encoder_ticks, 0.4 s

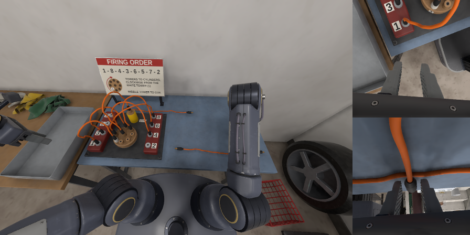R joints -11 59 -51 95 4 73 -30, 308 -357 19, -71 -2 -70, 3 -100 0, 28. L joints -30 -33 -48 95 -35 92 -50, 219 499 311, 19 -9 -98, -43 -90 0, 28. Torso joints 494. Base. Head 3 53. Camera 46 5 700, 60 3 -80, 5 -100 0
1924,2723,1473,3133,2094,2874,1708,28,1710,1668,1503,3124,1648,3093,1475,28,494,0,0,2048,2080,2648

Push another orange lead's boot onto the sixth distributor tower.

1920,2718,1471,3137,2094,2873,1709,0,1710,1668,1503,3125,1648,3093,1475,28,494,0,0,2048,2079,2648
